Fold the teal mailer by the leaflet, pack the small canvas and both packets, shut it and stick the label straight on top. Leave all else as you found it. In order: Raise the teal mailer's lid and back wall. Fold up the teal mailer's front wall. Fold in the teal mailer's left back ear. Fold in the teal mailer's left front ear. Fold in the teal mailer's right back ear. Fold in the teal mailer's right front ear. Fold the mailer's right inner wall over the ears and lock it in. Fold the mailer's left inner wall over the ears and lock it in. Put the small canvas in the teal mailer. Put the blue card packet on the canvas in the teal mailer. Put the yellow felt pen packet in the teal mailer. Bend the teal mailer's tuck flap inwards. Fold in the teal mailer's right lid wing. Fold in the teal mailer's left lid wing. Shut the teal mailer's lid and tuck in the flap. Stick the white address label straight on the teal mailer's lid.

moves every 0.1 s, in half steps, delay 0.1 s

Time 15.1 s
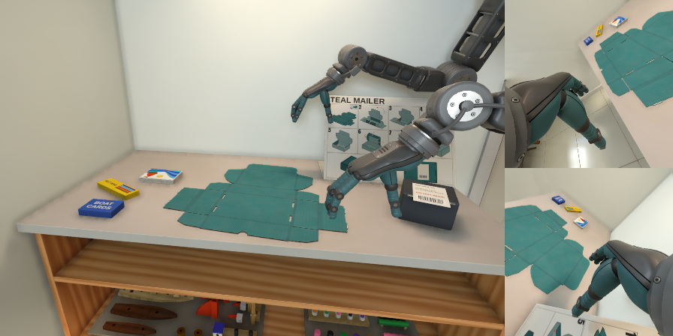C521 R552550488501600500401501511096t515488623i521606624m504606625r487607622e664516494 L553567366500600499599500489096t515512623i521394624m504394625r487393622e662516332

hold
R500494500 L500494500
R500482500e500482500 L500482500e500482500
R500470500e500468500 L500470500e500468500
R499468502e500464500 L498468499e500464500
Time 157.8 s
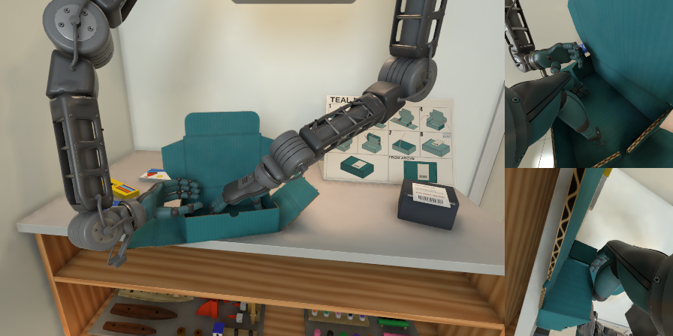C521 R468583402594513531470487595039t506522623i515574625m504580625r488580622e424494392 L494594404496597523600502507092t515507624i521399626m504400626r487399622e593512429

R511514509t508487501i504511500m500504500 Lm495494501
Rt511487501i505510500
Rt513487501i506510500
Rt516486501i508509500m501499500
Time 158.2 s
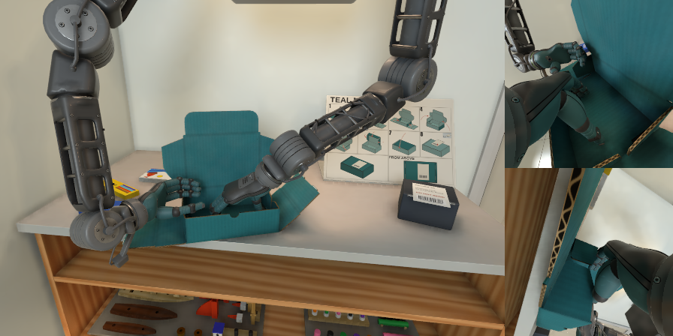C521 R469583402594513531470487595052t503516623i514580625m503586625r488585622e424494392 L495594404497597523600502507092t515507624i521399626m504400625r487399622e593512429

Rt518486500i509509500
Rt520487500i509508500 Lm496494501
Rt521487500i510507500
Rt521488500i510506500
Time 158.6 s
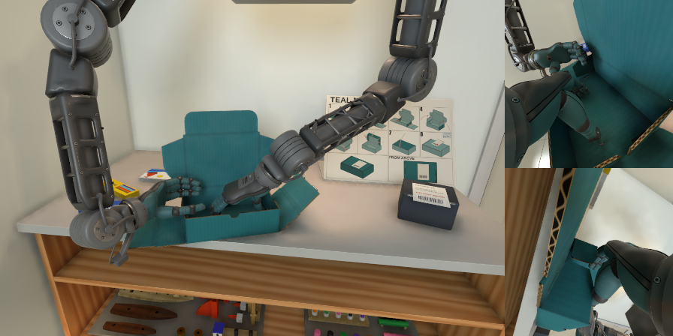C521 R468583402594514531471487595058t506512623i516584625m504586626r488585622e423493392 L494594404497597523600502507092t515507624i521399626m504400625r487399622e593512429

Rt520488500i511506501
Rt520488500
Rt513496501i507500501
Rt509504501i504494500m500498500 Lm496493501
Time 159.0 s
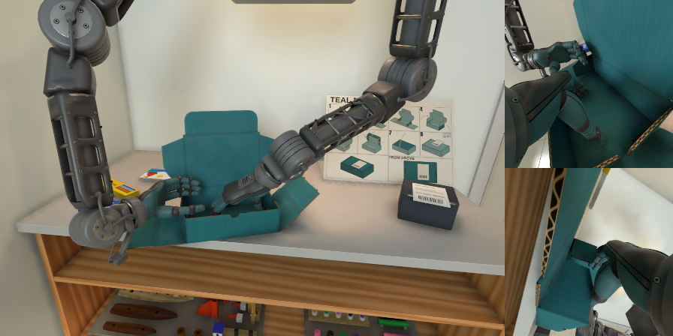C521 R468583402594514531471487595061t508510624i517587626m504585626r488585622e422493392 L494594404497597523600502507092t515507624i521399626m504400625r487399622e593512429

Rt508512499i504491499m500496499
Rt509511499i504493499m500495499
Rt509501500i504500500m500498499
Rt508492502i504505501
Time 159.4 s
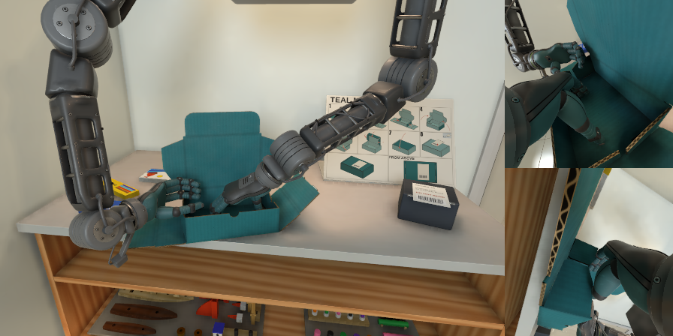C521 R469583402594514531471487595034t507528622i517573624m504581625r488585622e423494392 L495594404497597523600502507093t515507624i521399626m504399625r487398622e593512429

Rt508487502i504508501m500502500
Rt508486502i504508501m500502501
R508516512t509487502m500502501 L510514504m496494501
R508516512t509488502 L510504504
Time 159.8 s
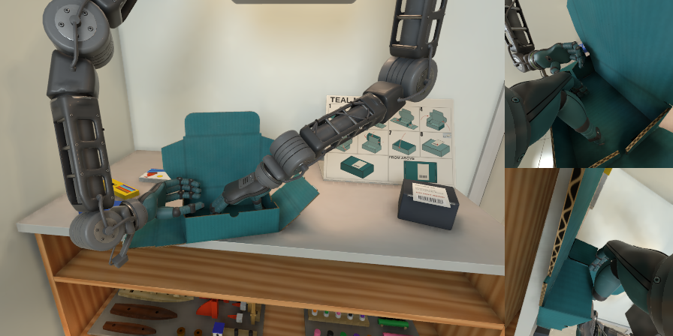C521 R469583402594513531471487595041t506523623i516576625m504583625r488585622e424494392 L495594404497597523600502507093t515507624i521399626m504399625r487398622e593512429

R509516511i505507500 L507494504
Rt510490501 L506482502
L504468501m499500500
R502516510 L506460502t500497500i500503500m503502500r500503500
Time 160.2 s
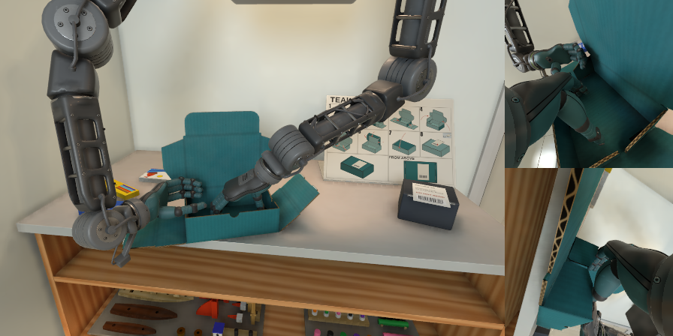C521 R469583402594513531471487595046t505520623i516578625m504584625r488585622e424494392 L495591404500597524600498507096t515507624i521399626m500393626r487398622e593512430

Rt510491501 L506452500496498502500t500489500i500511500m504512500r500512500
L505440497493494508500t500489500
L513432498489492512500t500490499i500509499m501510499r500512500
L523430501488490516500t500490499i500510499m500510499r500512500
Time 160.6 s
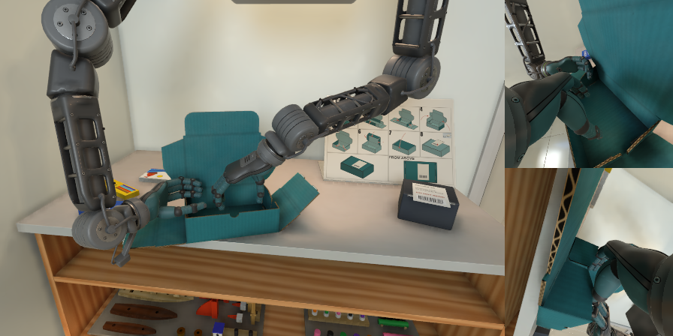C521 R470583402594513531471487595047t505519623i516578625m504584625r488585622e423494392 L496580403497598520600502509074t515497625i521410626m504404626r487409622e597510433

L543440511487490518500t500488500i500511500m500511500r500512500
L565454520487490518500t500494500i500505500m500512500r500505500
L586468533485490517500t500496500i500505500m500511500r500504500
L600478540484490518500t500497500i500503500m500505500
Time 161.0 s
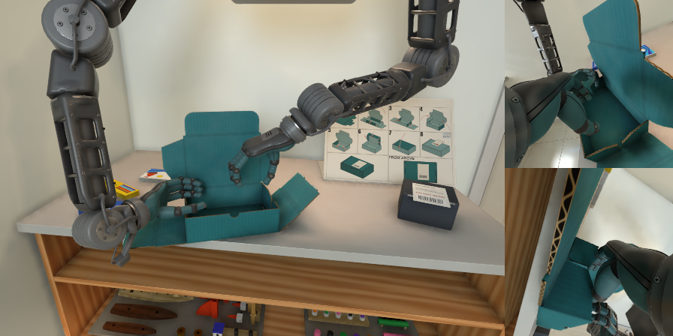C521 R469583402594513531471487595047t505518623i516578625m504584625r488585622e423494392 L505568405483598510598515516052t515486624i521420625m504417626r487421622e611504441

L614490552484488518500t500501500i500501500m500501500
L626500560484488518500t501491499i500506499m500502499
L626510566485490517500t500498500i500501500m500501500
L619518562487490518500t501490499i500506499m500504499
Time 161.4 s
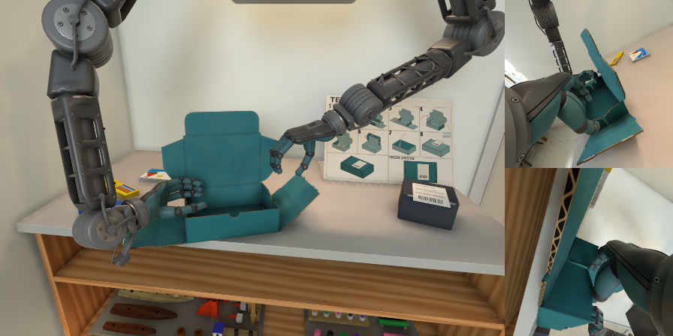C521 R470583402594513531471487595048t505518623i516578625m504584625r488585622e423494392 L527565416470595497593530520044t515482624i521424625m504422625r487423622e636485444

L592526549490492520500t500503501i500498501m500501501
L567528535491496522500m500501500
L548530521493500523500
L536530516494500522500i500499500
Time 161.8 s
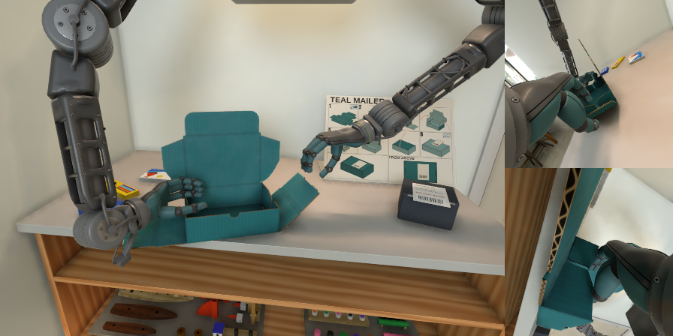C521 R470583402594513531471487595048t504518623i516578625m504584625r488585622e423494392 L544570424456589489587545522043t515482625i521424626m504423625r487423622e650474433

L523532510497500519500
L512534508498502514500
L505532504496502510500
L502528501498500509500
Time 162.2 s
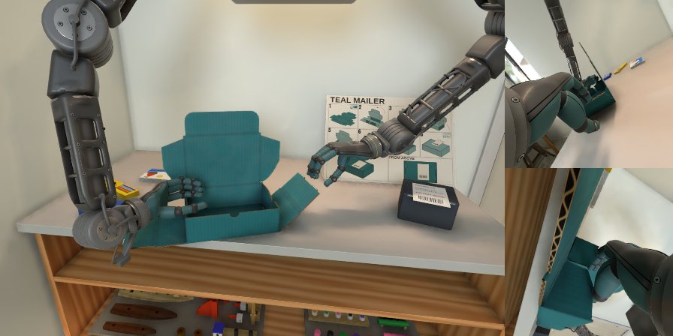C521 R470583402594513531471487595048t504518623i516578625m504584625r488585622e423494392 L548576426445583487580556519045t515483625i521423626m504424625r487423622e648479427

L500518503
hold
hold
hold
hold
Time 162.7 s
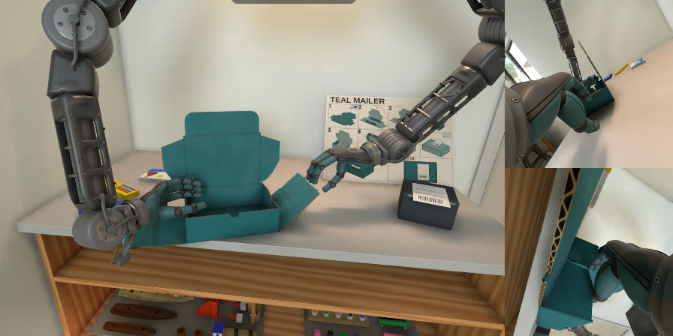C521 R470583402594513531471487595048t504518623i516578625m504584625r488585622e423494392 L547579426443581486578559519045t515483625i521423626m504424625r487423622e646482426

hold
L504502501
hold
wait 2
L503508503499500502500
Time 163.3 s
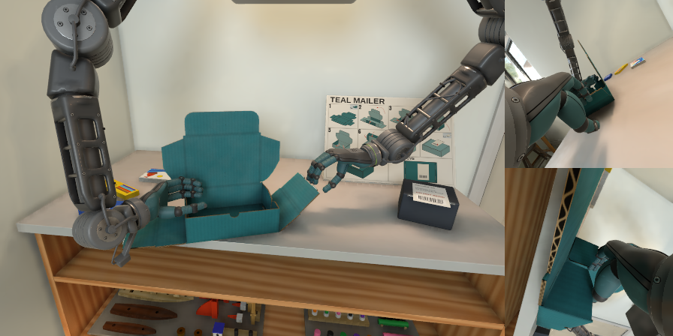C521 R470583402594513531471487595048t504518623i516578625m504584625r488585622e423494392 L547579426443581486578559519045t515483625i521423626m504424625r487423622e646482426

L499516502499500504500
L492510501499500504500
L486498498499498504500
L484490497
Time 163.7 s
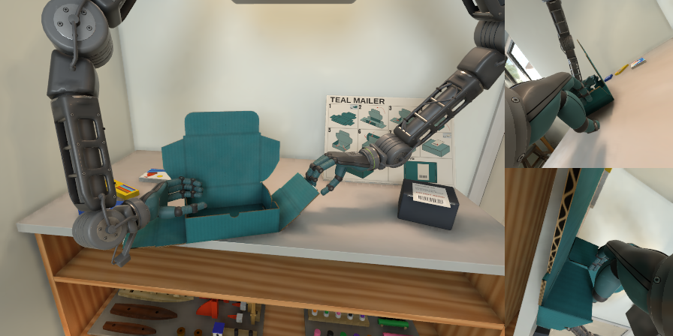C521 R470583402594513531471487595048t504518623i516578625m504584625r488585622e423494392 L546581425441579485577561519045t515483625i521423626m504424625r487423622e644485426

L483486495
L480482496
L477478496
L467474495500502497500m500499501
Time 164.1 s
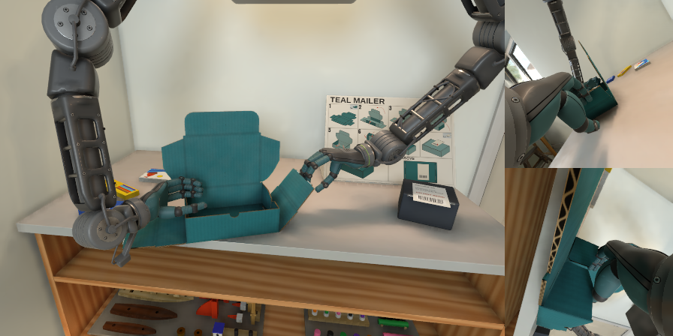C521 R470583402594513531471487595048t504518623i516578625m504584625r488585622e423494392 L541578424440579485576562519045t515483625i521423626m504424625r487423622e643485427

L457472491501502496500
L455478490502500494500
L461486493
L470492495501500496500
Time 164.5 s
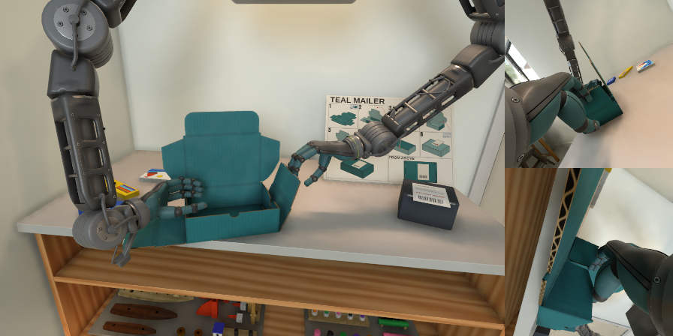C521 R470583402594513531471487595048t504518623i516578625m504584625r488585622e423494392 L533573422442580485578559519045t515483625i521423626m504423626r487423622e643485428

L477496496501500496500
L487498497
L497498500501500498500m500500499
hold
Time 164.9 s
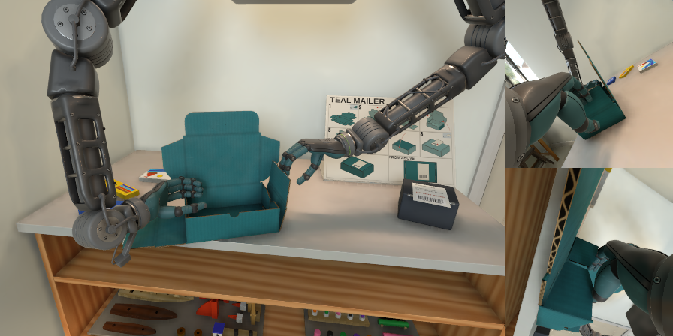C521 R470583402594513531471487595048t504518623i516578625m504584625r488585622e423494392 L528572421444582486579558520045t515483625i521423626m504423626r487423622e641487430

Lm500500499
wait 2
L492500501501500498500t500504500i500496500m500494501r500496500
L479498497501500496500m500493501
L467498495501500496500i500496500r500496500
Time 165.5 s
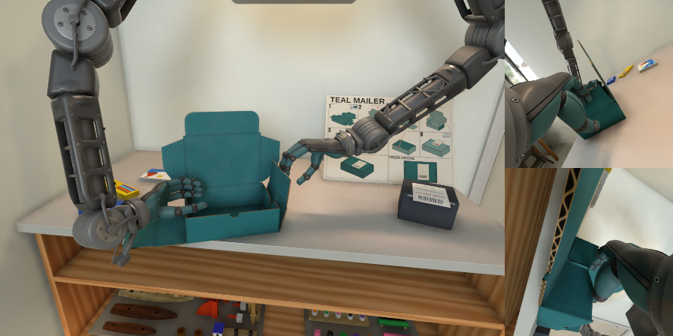C521 R470583402594513531471487595048t504518623i516578625m504584625r488585622e423494392 L528572421444582486580557520046t515484625i521423626m504422625r487422622e641487430

L464498492501500496500m500496500
L457504491501500493500
L453510490502500491500
L454522492502500491500m500499500
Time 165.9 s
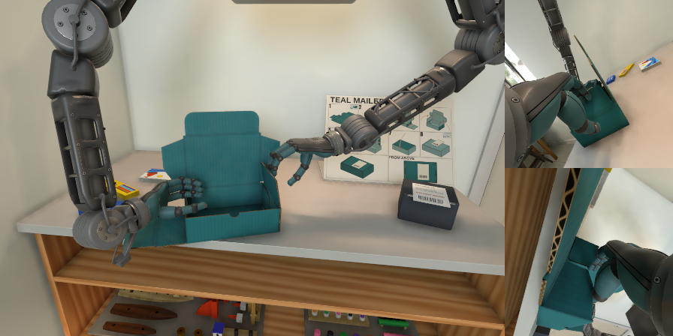C521 R470583402594513531471487595048t504518623i516578625m504584625r488585622e423494392 L520572419448584487582554520054t515487625i521419626m504417625r487418622e636490433

L460530491501500493500
L470538495502500491500m501500500
L480544496503500487500t500497500i500502500m500504500r500503500
L490544496506500481500
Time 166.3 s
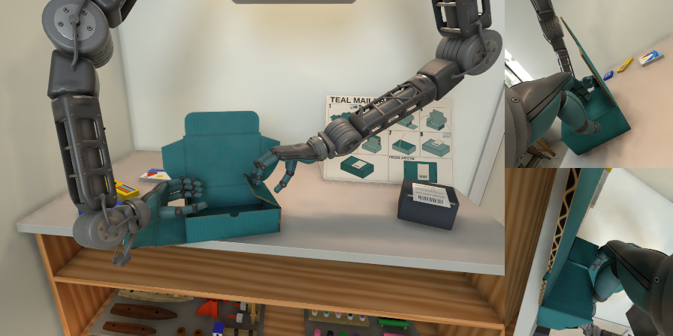C521 R470583402594513531471487595048t504518623i516578625m504584625r488585622e423494392 L511578417452587488584549521054t515487625i521420625m504417625r487418622e628496435

L497540500506500478500m500505500r500503500
L503526503503500484500t500497499i500502500m500501500
Lt500493499i500504500m500501500r500505500
Lt499500500i500501500m500502500r500501500
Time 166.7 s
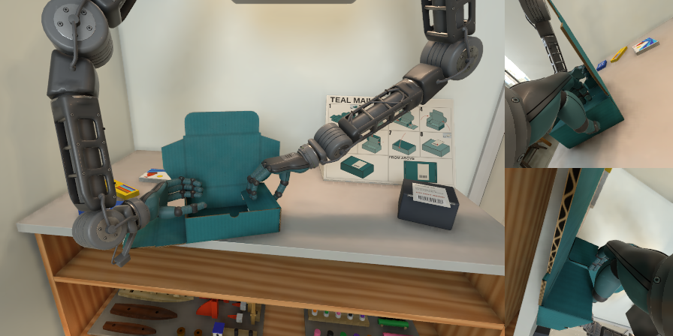C521 R470583402594513531471487595048t504518623i516578625m504584625r488585622e423494392 L510585417463592491590538523048t515484625i521422625m504420625r487421622e622499439

Lt500502500r500499500
Lr500498500
Lt500502500
L503504503501500496500t500499500m500501500r500504500
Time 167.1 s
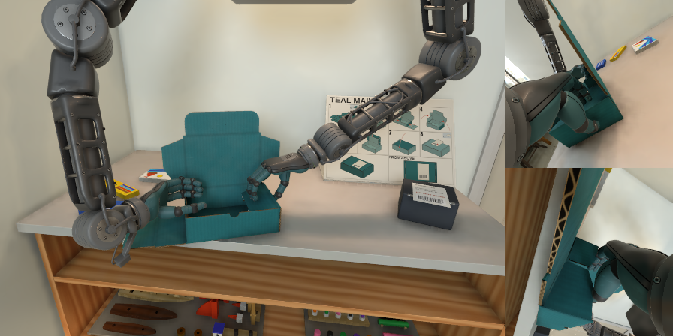C521 R470583402594513531471487595048t504518623i516578625m504584625r488585622e423494392 L510586417464593491590538523047t515484624i521422625m504421625r487422622e622499440

L502510501506500481500t500492499i500504499m500502499r500505500
L500518500509500465500
L498522499511500457500t500493499i500504500m500502500r500503500
L503526500511500457500i500503500m500502500r500501500e414496576
